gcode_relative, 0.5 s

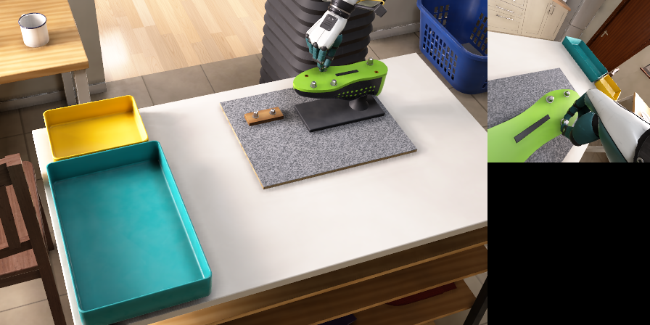R 532 -360 1011, 0 1 -100, 35 -94 -1, 1, tips 15 35 124, 17 57 125, 7 45 63, -10 42 56, -22 41 51. Base. Camera 1707 -1240 2097, -62 34 -71, 45 89 4

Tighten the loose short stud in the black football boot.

G91 G1 X0.1 Y0.1 Z0.4 A0.1 B0.1 C-23.8 S3.4
M100 (thumb) -1.2 -13.7 3.6
M100 (index) -1.7 13.1 4.0
